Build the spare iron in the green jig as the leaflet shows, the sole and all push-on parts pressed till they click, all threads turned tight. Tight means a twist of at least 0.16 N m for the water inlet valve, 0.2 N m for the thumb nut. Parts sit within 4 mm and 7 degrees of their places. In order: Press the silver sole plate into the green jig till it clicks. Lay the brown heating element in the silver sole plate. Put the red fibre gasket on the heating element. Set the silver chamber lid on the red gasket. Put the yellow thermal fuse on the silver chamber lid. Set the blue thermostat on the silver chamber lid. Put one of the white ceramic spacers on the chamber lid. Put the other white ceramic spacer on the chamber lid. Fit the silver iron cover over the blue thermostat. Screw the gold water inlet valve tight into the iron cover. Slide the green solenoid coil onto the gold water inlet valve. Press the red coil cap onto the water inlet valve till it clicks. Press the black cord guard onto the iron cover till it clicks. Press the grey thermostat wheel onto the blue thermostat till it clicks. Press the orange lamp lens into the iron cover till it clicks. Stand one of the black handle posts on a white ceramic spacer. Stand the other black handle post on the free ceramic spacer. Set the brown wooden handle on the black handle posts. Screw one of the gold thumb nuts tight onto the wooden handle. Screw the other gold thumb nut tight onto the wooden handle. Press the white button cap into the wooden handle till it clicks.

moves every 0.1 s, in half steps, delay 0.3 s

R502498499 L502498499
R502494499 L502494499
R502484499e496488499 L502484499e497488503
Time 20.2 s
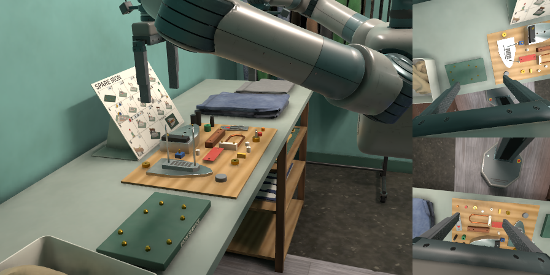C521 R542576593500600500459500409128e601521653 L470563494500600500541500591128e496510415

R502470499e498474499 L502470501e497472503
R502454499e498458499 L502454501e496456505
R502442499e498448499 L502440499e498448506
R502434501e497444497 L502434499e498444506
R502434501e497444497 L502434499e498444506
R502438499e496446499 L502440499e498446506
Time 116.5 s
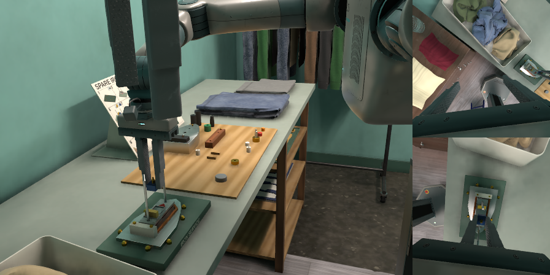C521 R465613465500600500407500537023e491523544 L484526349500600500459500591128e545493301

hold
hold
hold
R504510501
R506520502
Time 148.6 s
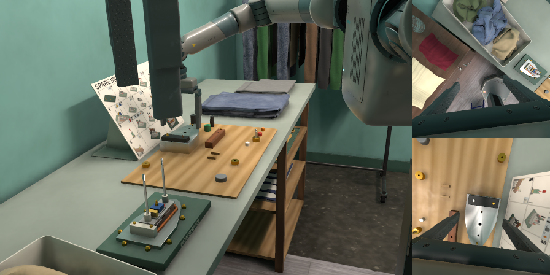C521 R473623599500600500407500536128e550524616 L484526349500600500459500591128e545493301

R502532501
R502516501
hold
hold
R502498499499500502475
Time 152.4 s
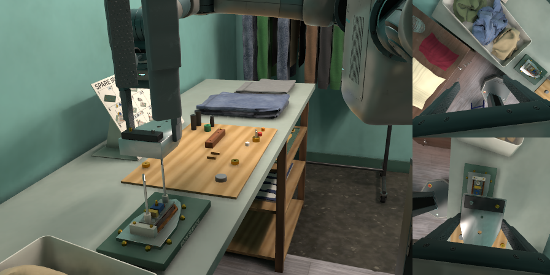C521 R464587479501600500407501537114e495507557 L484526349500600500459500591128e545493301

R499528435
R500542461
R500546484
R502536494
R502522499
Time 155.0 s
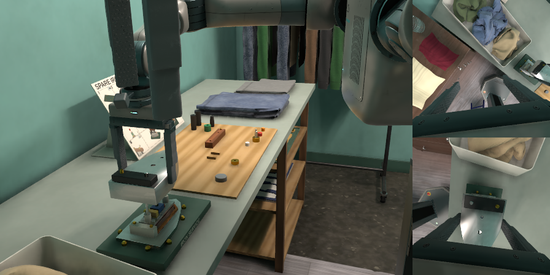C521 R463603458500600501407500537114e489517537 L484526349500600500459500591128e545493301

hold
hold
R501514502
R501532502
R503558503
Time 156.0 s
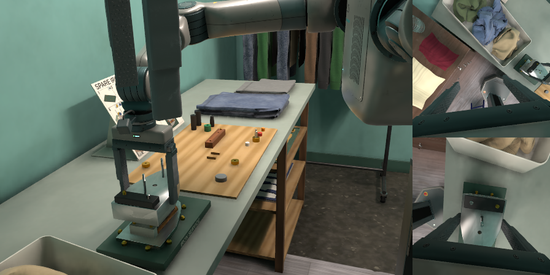C521 R463618458500600501407500537114e489526535 L484526349500600500459500591128e545493301

R504518501
hold
R501500502
hold
hold
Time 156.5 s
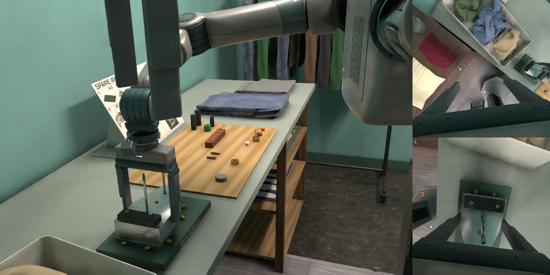C521 R463626458500600501407500537114e490532534 L484526349500600500459500591128e545493301

R502498501500500500514
hold
hold
hold
hold
hold
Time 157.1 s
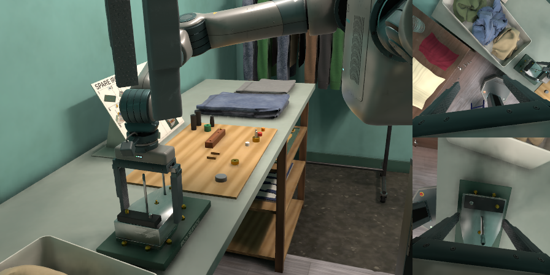C521 R463626458500600501407500537128e490532534 L484526349500600500459500591128e545493301

R503480503
R503460503
R501426502
R501400502e495436505
R501374502
R501364502500500500460
R504374507500498500460
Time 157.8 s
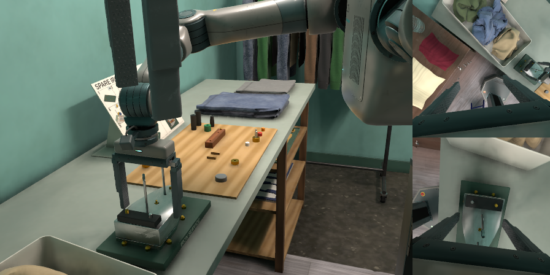C521 R463619458500600500407499537128e489526536 L484526349500600500459500591128e545493301

R505396514500496500460
R510430534501494498460
R511458557501490498460
R518482592501486498500
R524496618500480500500
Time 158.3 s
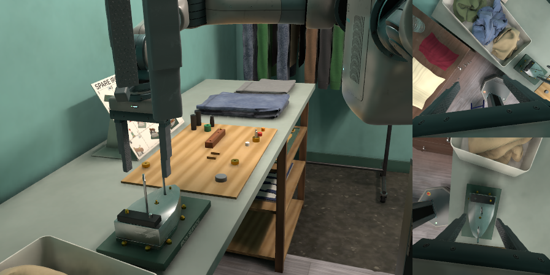C521 R463595459499600500407499536067e490511540 L484526349500600500459500591128e545492301

R532504643500474500500e545496630
R538508657500470500500e559498642
R547512662500466500500e569502643
R551516663501464498500e578508639
R556522660501462498500e589512638
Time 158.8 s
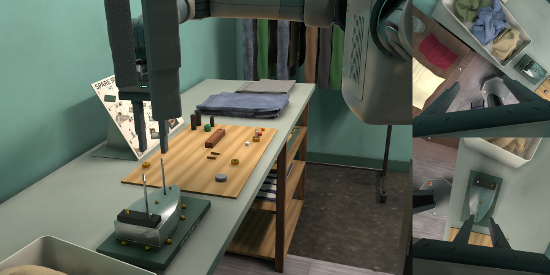C521 R467592481499600500403499523043e497509563 L484526349500600500459500591128e545492301

R560530659501460498500e597516630
R565532657501458498500e605518624
R568534655500458500500e612520613
R573534652500456500500e623516610
R577534650502456501500
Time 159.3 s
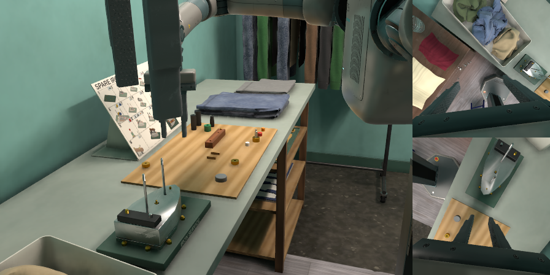C521 R478597514499600500400499496043e517511592 L484526349500600500459500591128e545493301

R582536647502456499500
R585534643502456499500
R592536643501458498500
R595534640500458500500
R600534637500460500500
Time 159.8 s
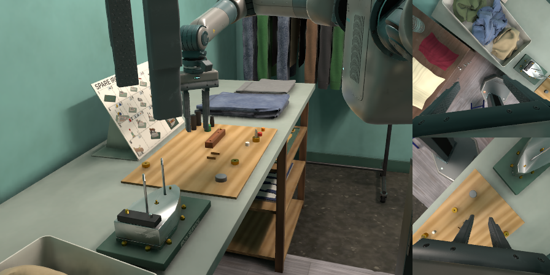C521 R493604545499600500406499465043e545515613 L484526349500600500459500591128e545493301

R603534634502460501500
R608536629502464499500
R609534627502466499500
R610534621501470498500
R608532614500474500500
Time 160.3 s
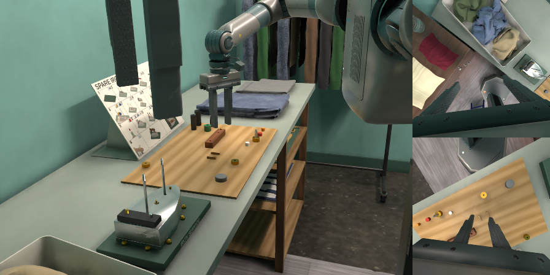C521 R511611571500600499419499442043e574518623 L484526349500600500459500591128e545493301

R600528598502480501500e631504490
R584522579502486501500e605504487
R561516556e573506489
R540510536
R522506518501498498500
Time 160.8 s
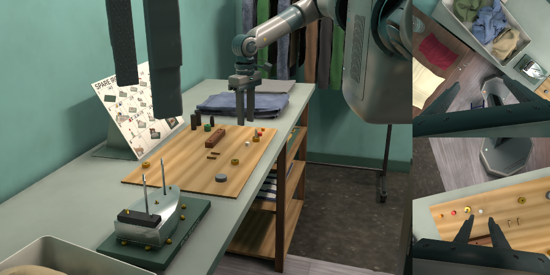C521 R535619597500600499433499425043e611520624 L484526349500600500459500591128e545493301

hold
hold
hold
hold
hold
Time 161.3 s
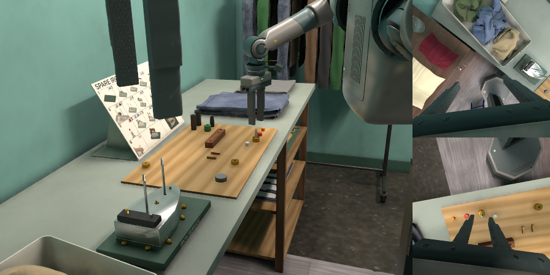C521 R541620603500600500436500424043e617520623 L484526349500600500459500591128e545492301

hold
R501500496
hold
hold
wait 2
R500512500501500502500
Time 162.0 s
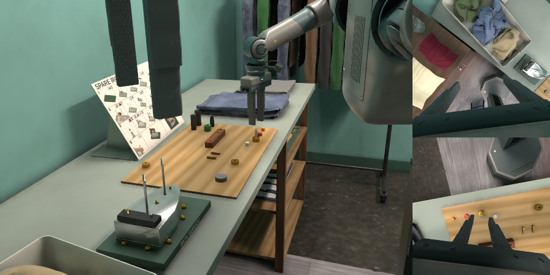C521 R541621603501600500435500424043e617520623 L484526349500600500459500591128e545492301

R498528499
R498550499
R498566499
R500570500
R500562500
R502546501
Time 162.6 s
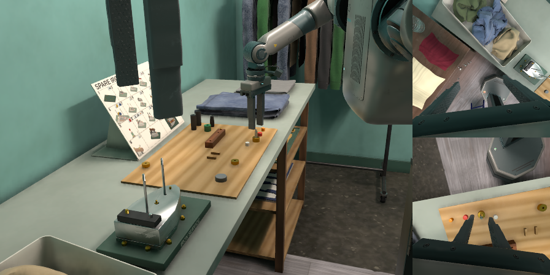C521 R541628603500600500435500424043e613520624 L484526349500600500459500591128e545492301

R502532499
hold
hold
hold
R500500500500500500476
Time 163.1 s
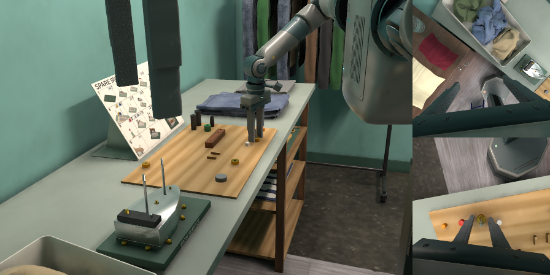C521 R541638603500600500435500424043e607521625 L484526349500600500459500591128e545493301

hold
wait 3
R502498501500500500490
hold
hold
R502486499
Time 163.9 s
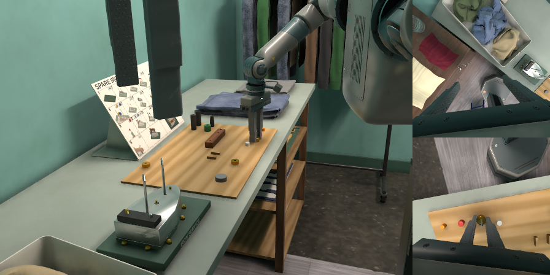C521 R541638603500600500435500424025e606521625 L484526349500600500459500591128e545493301

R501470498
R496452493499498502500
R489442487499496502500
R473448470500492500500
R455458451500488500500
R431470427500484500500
